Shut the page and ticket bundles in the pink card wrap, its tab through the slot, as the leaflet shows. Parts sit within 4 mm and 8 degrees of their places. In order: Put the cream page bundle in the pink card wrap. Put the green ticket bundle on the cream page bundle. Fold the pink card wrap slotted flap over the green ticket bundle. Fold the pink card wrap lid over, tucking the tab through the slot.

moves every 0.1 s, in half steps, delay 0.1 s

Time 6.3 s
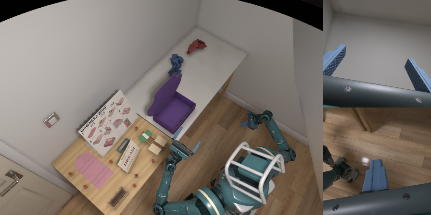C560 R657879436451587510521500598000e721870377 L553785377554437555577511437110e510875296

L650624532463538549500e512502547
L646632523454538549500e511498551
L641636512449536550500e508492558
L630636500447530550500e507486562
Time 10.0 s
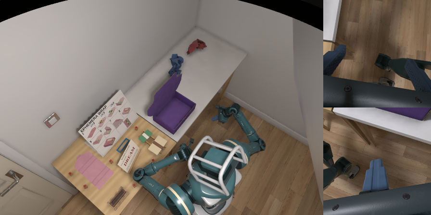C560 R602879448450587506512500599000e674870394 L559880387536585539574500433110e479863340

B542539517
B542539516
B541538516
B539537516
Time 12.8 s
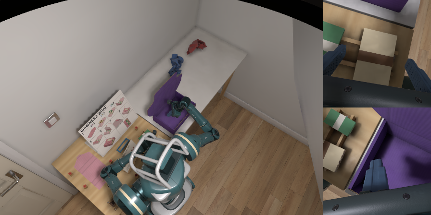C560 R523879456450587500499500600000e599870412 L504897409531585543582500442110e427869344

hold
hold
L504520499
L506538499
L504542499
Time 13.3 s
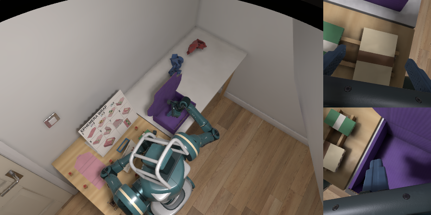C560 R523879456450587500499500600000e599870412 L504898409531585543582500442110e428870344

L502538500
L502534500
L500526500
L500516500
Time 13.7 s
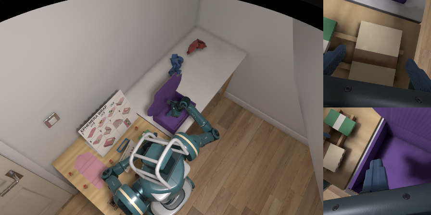C560 R523879456450587500499500600000e599870412 L505907409531585543582500442110e429873342

hold
L500500500
L500498500500500500468
hold
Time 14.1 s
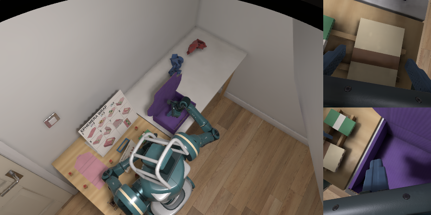C560 R523879456450587500499500600000e599870412 L505909409531585543582500442110e429873341

L500500500
hold
hold
hold
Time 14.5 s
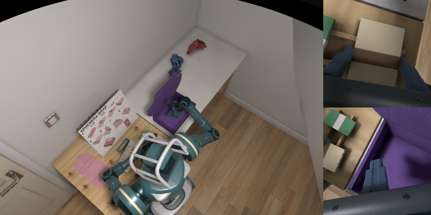C560 R523879456450587500499500600000e599870412 L505909409531585543582500442084e429873341

L500498500
L500484500
L500468500
L500458500
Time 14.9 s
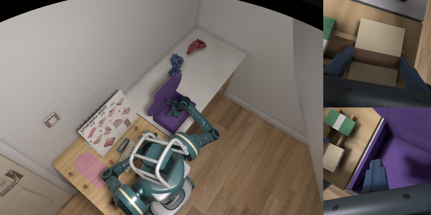C560 R523879456450587500499500600000e599870412 L505907409531585543582500443083e429873341

L500456500
L500460500
L500470500
L500484500
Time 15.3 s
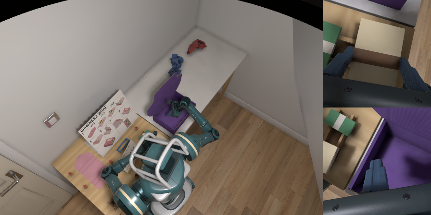C560 R523879456450587500499500600000e599870412 L505899409531585543582500442083e428870344

L502494501
hold
L500500500
L496498499
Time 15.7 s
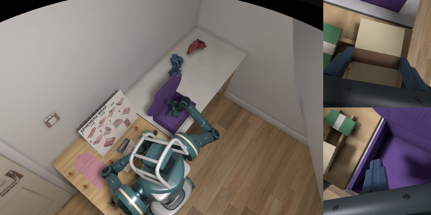C560 R523879456450587500499500600000e599870412 L505897409531585543582500442083e429869345

L484484494
L468466487
L450448480
L438436474
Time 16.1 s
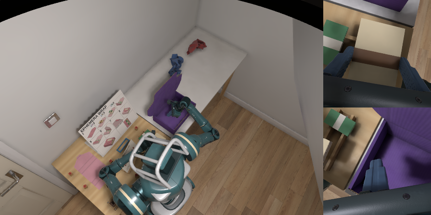C560 R523879456450587500499500600000e599870412 L501892407531585543582500442083e425868344

L431432472500502500500
L425432471
L418442469
L413454466
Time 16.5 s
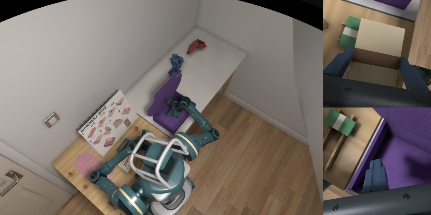C560 R523879456450587500499500600000e599870412 L485878401531585543581500442083e414861338

L408468463
L402482463500502500500
L400494461
L401502461
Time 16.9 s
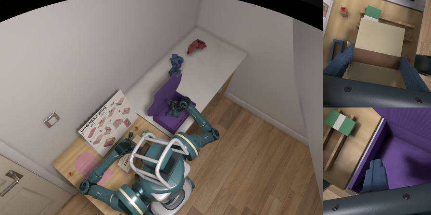C560 R523879456450587500499500600000e599870412 L465872393531585543581500441083e402856322

L401506461
L401506461
L400506461
L401506461500502500500
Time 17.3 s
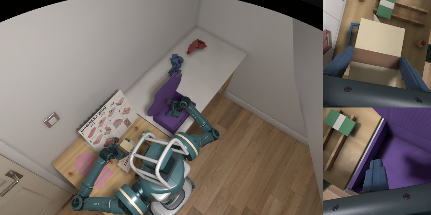C560 R523879456450587499499500600000e599870412 L444873385532585543581500441083e396854301

L401510461
L402516463
L406528462
L410540463
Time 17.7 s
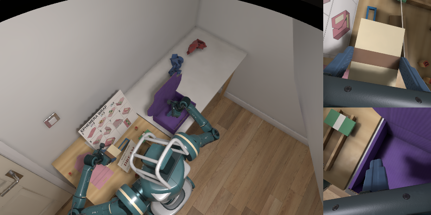C560 R523879456450587500499500600000e599870412 L423876377532584543580500440083e395850283

L416552468500502502500
L420562469
L427572471
L431576472
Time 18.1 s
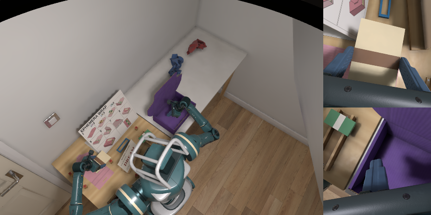C560 R523879456450587500499500600000e599870412 L405888370533584543579500439083e397849273

L438576474
L445570477
L465556484
L484542494
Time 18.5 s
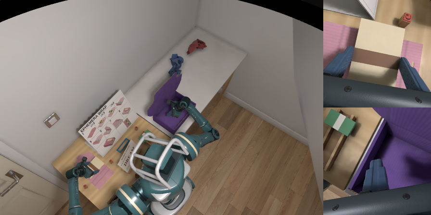C560 R523879456450587500499500600000e599870412 L393903365533584543579500439083e399852271

L496522499
hold
L500500500
hold
L500502500
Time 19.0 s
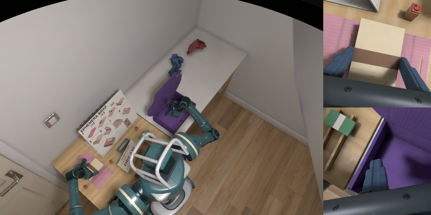C560 R523879456450587500499500600000e599870412 L392907364532585543579500439083e400854271

L502512500500502500500
L502522501
L502524501
L502520500
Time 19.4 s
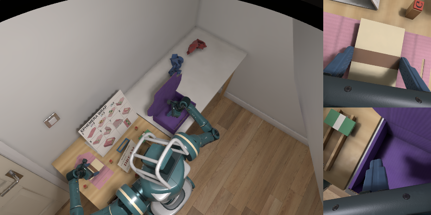C560 R523879456450587500499500600000e599870412 L392911365533585542579500439083e400855272

L502516500
L500512500498500500515
L500508500
L500502500500500500500
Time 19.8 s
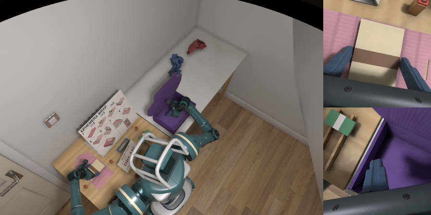C560 R523879456450587500499500600000e599870412 L392914365532585542579500439092e401856272

hold
hold
hold
L500478502
L505456503500500500486
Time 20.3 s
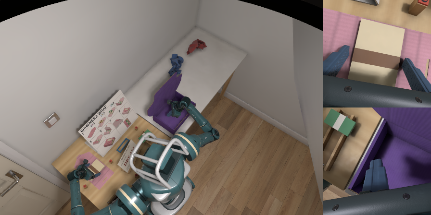C560 R523879456450587500499500600000e599870412 L392914364533585542579500439098e401856272

L518438514
L535432524498502500500
L545424532497502503500
L550422537
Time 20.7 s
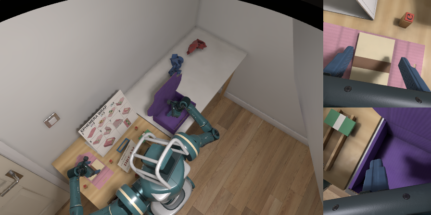C560 R523879456450587500499500600000e599870412 L396902367532585541579500438084e399853273

L555424540498502500500
L560428543496502501500
L567434547497502503500
L572446550497502503500
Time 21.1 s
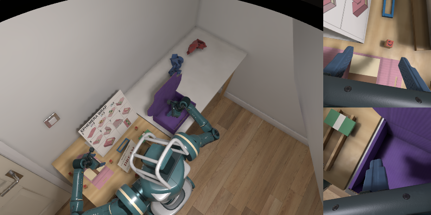C560 R523879456450587500499500600000e599870412 L408886375531587539578500437084e396851280

L575460553497502503500
L580470556497502503500
L583480558495502503500
L585486559495502503500
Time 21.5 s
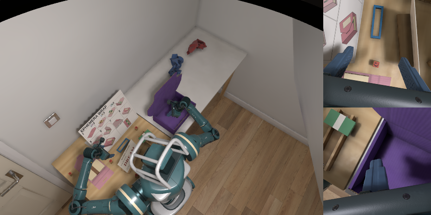C560 R523879456450587500499500600000e599870412 L422877385529588537577500437084e395851297

L585490559497502503500
L587490559497502503500
L585490559497502503500
L583492560497502503500
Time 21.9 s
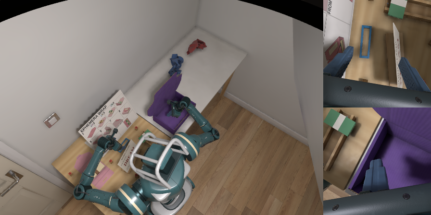C560 R523879456450587500499500600000e599870412 L442874399527591532576500435084e398851318

L583502558495502503500
L582516556495502503500
L580534554497502503500
L572548550499502502500
